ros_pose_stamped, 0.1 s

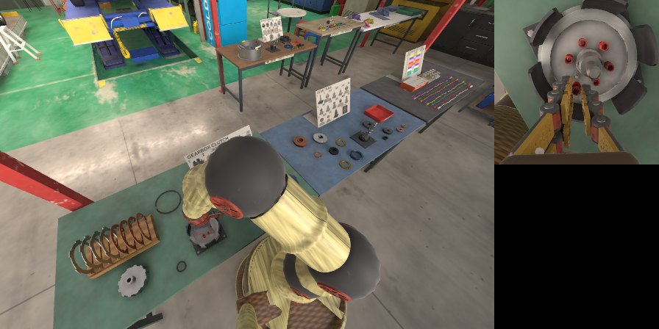R 302 292 95, 0 -1 -100, 100 -3 0, 11. Base. Camera 45 176 928, 57 -16 -81, -27 -96 0
pose: {position: {x: 0.3021, y: 0.2921, z: 0.0946}, orientation: {x: 0.717, y: 0.697, z: -0.001, w: 0.003}}
gripper: {position: 0.0105}
base: {forward: 0.0000, left: 0.0000, turn_left: 0.000}

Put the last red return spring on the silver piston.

pose: {position: {x: 0.3023, y: 0.2928, z: 0.0823}, orientation: {x: 0.717, y: 0.697, z: 0.002, w: 0.003}}
gripper: {position: 0.0001}
